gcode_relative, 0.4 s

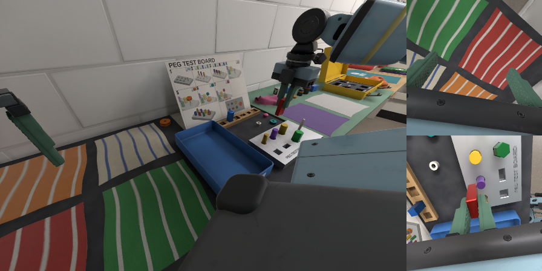R 238 -598 167, 1 -2 -100, -93 36 -1, 13. L 432 -2 240, 0 0 -100, 0 100 0, 110. Base. Head -54 37. Camera 198 -71 371, 46 -65 -60, -81 -58 0

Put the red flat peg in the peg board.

T1 G91 G1 X-0.6 Y15.1 Z8.7 A-0.2 B0.0 C0.5 S1.3
